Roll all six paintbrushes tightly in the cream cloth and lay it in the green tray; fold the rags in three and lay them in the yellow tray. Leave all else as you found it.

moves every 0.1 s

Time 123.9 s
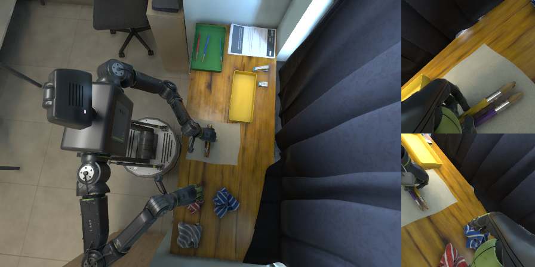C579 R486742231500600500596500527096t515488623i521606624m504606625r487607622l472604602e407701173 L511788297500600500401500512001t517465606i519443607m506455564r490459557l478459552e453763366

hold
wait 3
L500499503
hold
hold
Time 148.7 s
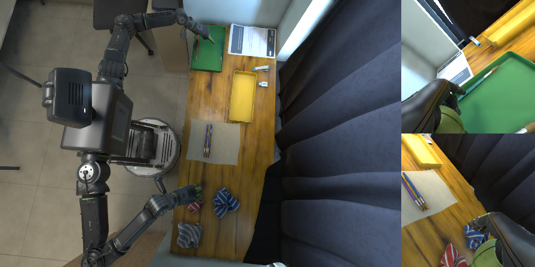C579 R486742232500600500596500527096t515488623i521606624m504606625r487607622l472604602e407701173 L505778451514599498401514510072t515512623i515394624m506456574r490460566l479461560e403725437

L500499497
hold
hold
L499501499
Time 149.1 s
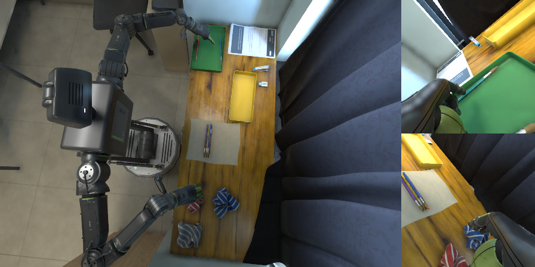C579 R486742232500600500596500527096t515488623i521606624m504606625r487607622l472604602e407701173 L505778450514599498401514510072t515512623i515394624m506456574r490460566l479461560e403725437

L499505499
L500509499
L501511500
L500512499
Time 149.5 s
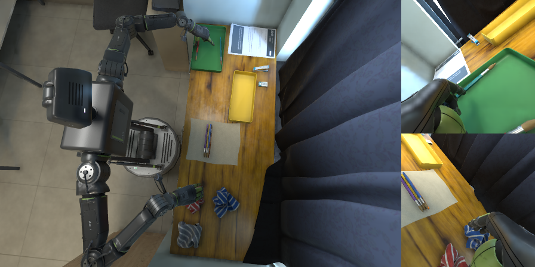C579 R486742232500600500596500527096t515488623i521606624m504606625r487607622l472604602e407701173 L505782450514599498401514510072t515512623i515394624m506456574r490460566l479461560e404726436

L500512499
L503509499
L507506499
L510503499
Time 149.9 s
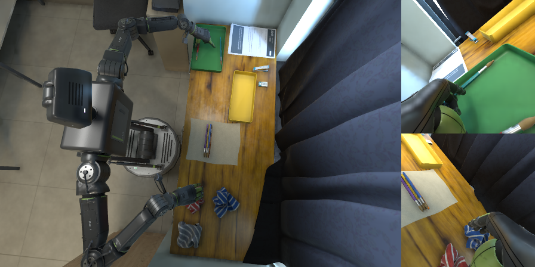C579 R486742232500600500596500527096t515488623i521606624m504606625r487607622l472604602e407701173 L507786450514599498401514510072t515512623i515394624m506456574r490460566l479461560e406729435

L512501499
L513499498
L512499498
L510498499
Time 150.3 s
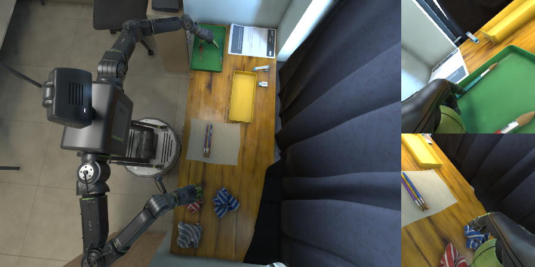C579 R486742232500600500596500527096t515488623i521606624m504606625r487607622l472604602e407701173 L513787449514599498401514510072t515512623i515394624m506456574r490460566l479461560e411731434

L507498499
L504499499
hold
hold
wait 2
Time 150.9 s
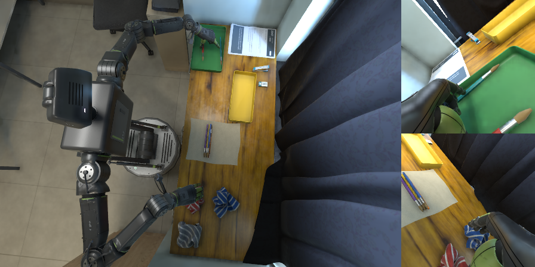C579 R486742232500600500596500527096t515488623i521606624m504606625r487607622l472604602e407701173 L514787449514599498401514510072t515512623i515394624m506456574r490460566l479461560e413732433

L499496499t500499500i500501500
L499493499t500494502i500505502m500500499r500500499l500500499
L498490500t500496501i500503501m500500501r499500500l501500500e498491504
L498488500t500495501i500505501e497489504
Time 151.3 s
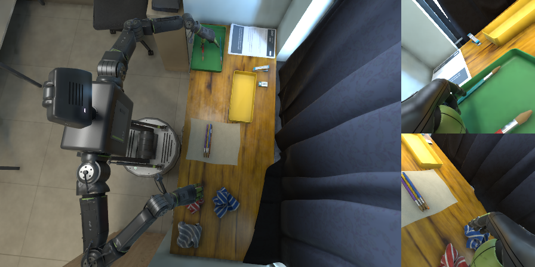C579 R486742232500600500596500527096t515488623i521606624m504606625r487607622l472604602e407701173 L514784449514599498401514510066t515508624i515398625m506456574r490460566l479461559e413730434

L497489500t500496501i500507502m499500500
L496492500t500496500i500504500m499500500
L496495500m500501500
L497497500500500501500i500502499m501500500
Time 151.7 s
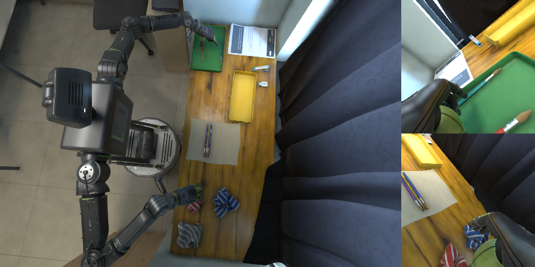C579 R486742232500600500596500527096t515488623i521606624m504606625r487607622l472604602e407701173 L513782450514599498401514510058t515503625i515404625m506457574r490460566l479461560e411727435

L497498500t500497500i500502500
L497499500500500502500i500504501
L497499499t500492501i500508501m500500497r500500498l500500498
L498499500501501501500t500497500i500504500m499500500r501500500l499500500
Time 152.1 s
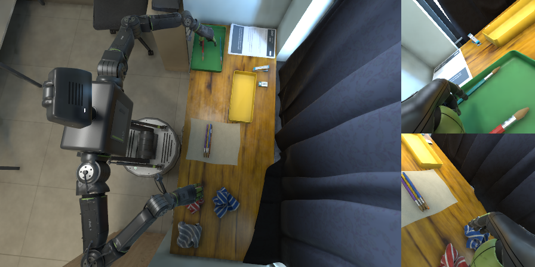C579 R486742232500600500596500527096t515488623i521606624m504606625r487607622l472604602e407701173 L512782450511599498401512510052t515500625i515408626m507456573r490460566l479461559e411726436

L497500500501501501500t500498499l500500501
L497500500500500502500t500499499i500501496m500500502r500500501l500500501
L496500500500500502500t500498497i500503494
L496500501t500495493i500504492
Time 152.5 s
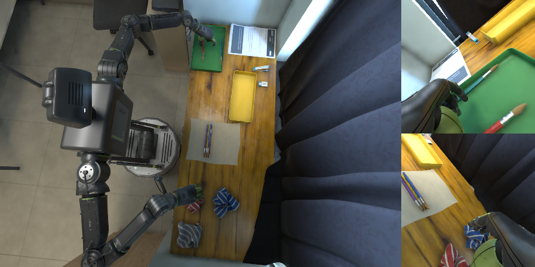C579 R486742232500600500596500527096t515488623i521606624m504606625r487607622l472604602e407701173 L510782450509600499401509511045t515496623i515414621m506457574r490460566l478461560e411725436

L496500500501500501500t500495493i500504493
L497500500500500502500t500496494i500504493
L497501500500501502500t500494491i500504493
L496501500t500496496i500501500
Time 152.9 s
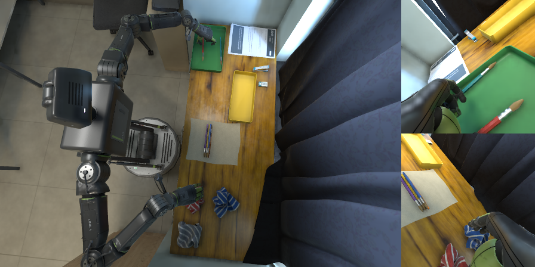C579 R486742232500600500596500527096t515488623i521606624m504606625r487607622l472604602e407701173 L509783450507600499401507512035t515488613i515420612m506457574r490460566l478461560e411725436

L496501500500500501500t500495498i500503500m500500498r500500498l501500498
L496500500500500501500t501496494i501504495m499500500r500500501l501500500
L496500500501500502500t501497494i501503493m500500501r500500501
L496500500t501494495i501503496m500500501l500500501
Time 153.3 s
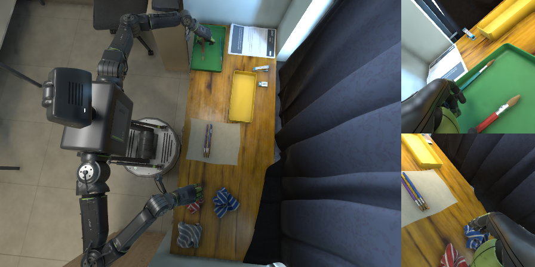C579 R486742232500600500596500527096t515488623i521606624m504606625r487607622l472604602e407701173 L507784451505600500401505512028t516483607i516423608m506457574r490460566l479461559e410724436

L496501500500500502500t500497498i500504499
L497501500t500495499i500505500
L497500500500501501500i500505500
L496501500501501501500t501492500i500505500
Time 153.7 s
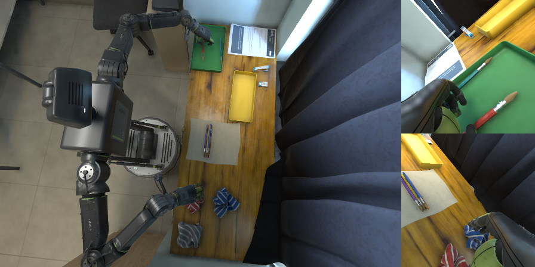C579 R486742232500600500596500527096t515488623i521606624m504606625r487607622l472604602e407701173 L506785451503600499401503512020t516478606i517429608m506456574r490460566l479461560e410724437

L496501500501500502500t501498500i501505500
L497500500t501494500i500505500
L497500500500500501500t500499500i500504500
Lt500498500i500503500
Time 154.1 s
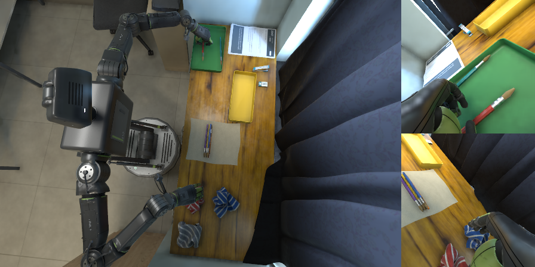C579 R486742232500600500596500527096t515488623i521606624m504606625r487607622l472604602e407701173 L504785451501600500401501512012t517473606i517434608m506457574r490460566l479461560e410723437

Lt500499500
Lt500501500
Lt500498499i500504499m500500498r500500498l500500498
Lt500499500i500501500m500499500r500500499l501500500
Lt501497499i501503499m500500499r500500498l500500499
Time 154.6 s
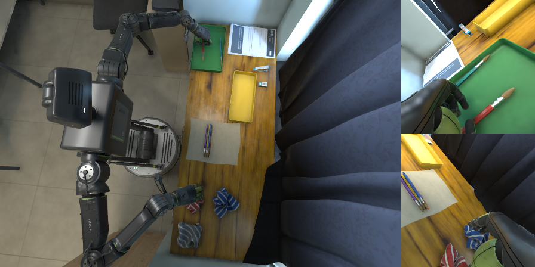C579 R486742232500600500596500527096t515488623i521606624m504606625r487607622l472604602e407701173 L504785451501600500401501512009t517471605i518437607m506456573r490460565l479461559e410723437

Lt501499501i500498501m500500501r500500501l500500501
L499499499t500500501m500500501
L499501500500499500500
L499503500500497501500
L498506500500494501500
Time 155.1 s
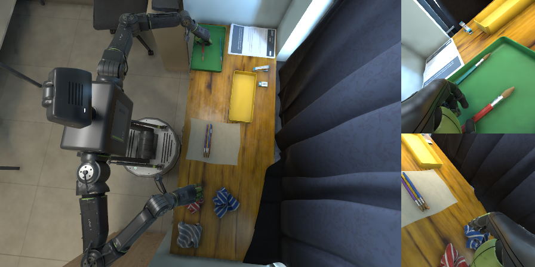C579 R486742232500600500596500527096t515488623i521606624m504606625r487607622l472604602e407701173 L504787451500600500400500509010t517471607i518435608m506456574r490460566l478461560e409723437

L498509500500493500500
L499511500500495500500
L499511500500497500500
L500509500
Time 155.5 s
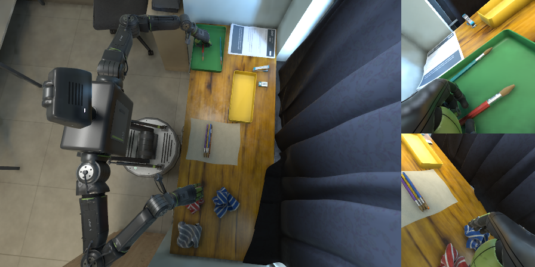C579 R486742232500600500596500527096t515488623i521606624m504606625r487607622l472604602e407701173 L503791452500600500400500502010t517471607i518435608m506456574r490460566l478461560e409724436

L499507499
L500503499
hold
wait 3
L499499499
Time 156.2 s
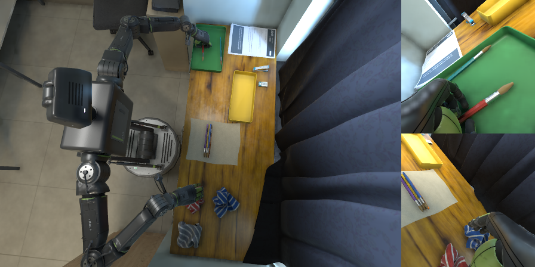C579 R486742232500600500596500527096t515488623i521606624m504606625r487607622l472604602e407701173 L503793452500600500400500502010t517471607i518435608m506456574r490460566l478461560e409726436

L499500499
L500500500
L500501500
Li499500500
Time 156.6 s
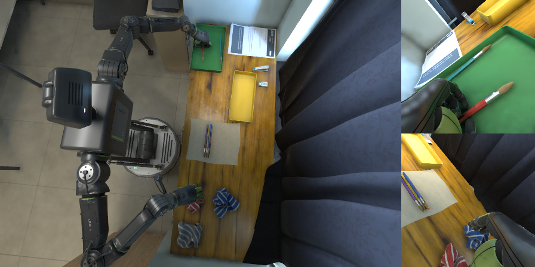C579 R486742232500600500596500527096t515488623i521606624m504606625r487607622l472604602e407701173 L503793452500600500400500502010t517471607i518436608m506456574r490460566l478461560e409726436

hold
hold
Lt500495500i500505500
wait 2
Lt500498500i500505500
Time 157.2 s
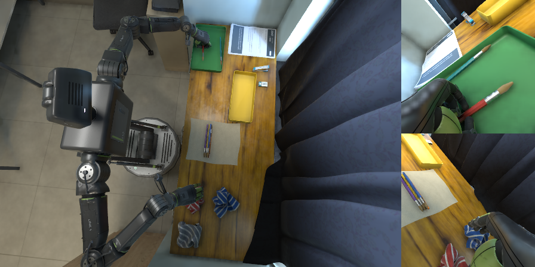C579 R486742232500600500596500527096t515488623i521606624m504606625r487607622l472604602e407701173 L503793452500600500400500502004t517467607i518440608m506456574r490460566l478461560e409727436

hold
Lt500503500i500505500
Lt500501499i500501499
Lt501497498i501502499m500500497r500500497l501500497
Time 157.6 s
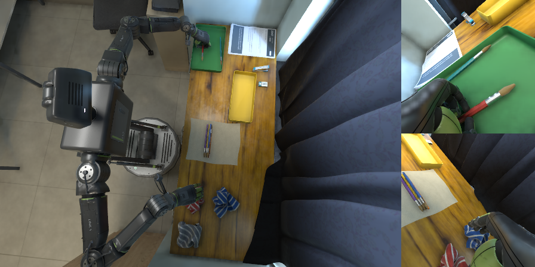C579 R486742232500600500596500527096t515488623i521606624m504606625r487607622l472604602e407701173 L503793452500600500400500502003t517468607i519443608m506456574r490460566l478461560e409727436

Li500501499
Lt500496498i500502499m500500497r500500497
Li500503499m500500497r500500497l501500497
Lt500497499m500500497
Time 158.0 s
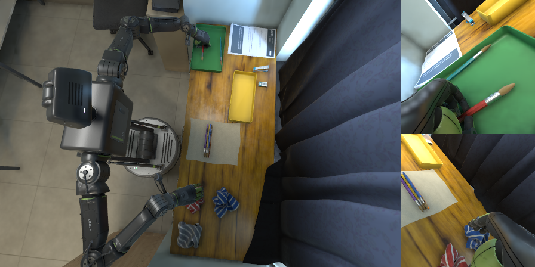C579 R486742232500600500596500527096t515488623i521606624m504606625r487607622l472604602e407701173 L503794452500600500400500502001t517465605i519443607m506456570r490460562l479461556e409727436

Lm500500497r500500497
Lm500500497l500499498
hold
L500501499m500500497r500499498
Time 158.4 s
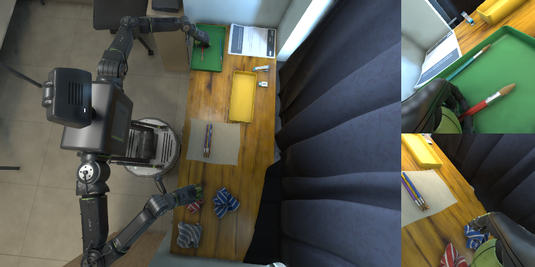C579 R486742232500600500596500527096t515488623i521606624m504606625r487607622l472604602e407701173 L503794452500600500400500502001t517465606i519443607m506456567r490460560l479460554e409727436

hold
Lt501497499m500499498r500499499l500499499
L499500500
hold
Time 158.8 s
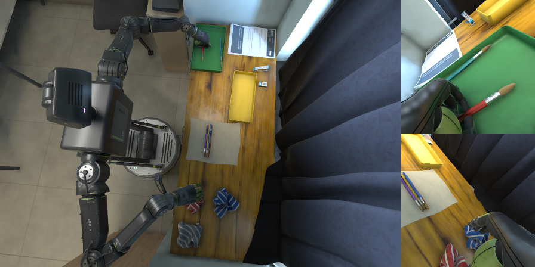C579 R486742232500600500596500527096t515488623i521606624m504606625r487607622l472604602e407701173 L503794452500600500400500502001t518465606i519443607m506456564r490459558l479459553e409727436

Lr499499499
L499499499
L499497499
L500493500
